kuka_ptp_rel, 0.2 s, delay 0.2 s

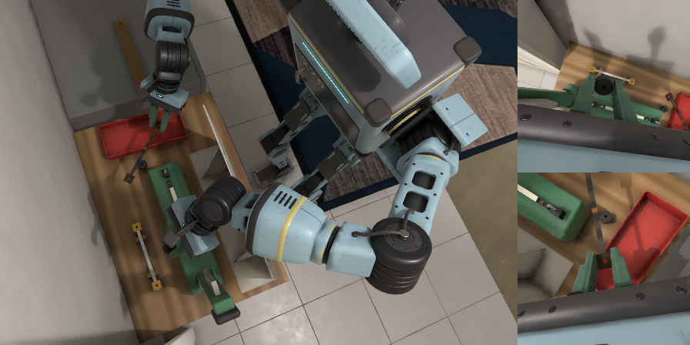R joints 76 58 -71 124 -125 65 34, 467 -200 117, 41 28 -87, 54 -84 -2, 21. L joints 139 26 -120 96 -97 57 67, 608 127 291, 54 -4 -84, -10 -99 -2, 25. Torso joints 464. Base. Camera 637 288 1264, -27 -19 -94, -83 55 12

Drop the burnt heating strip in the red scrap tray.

R: PTP_REL {A1 -1.55, A2 -1.01, A3 -0.33, A4 1.29, A5 -4.87, A6 3.97, A7 9.75}
R: GRIP(0.0)
L: GRIP(0.2)
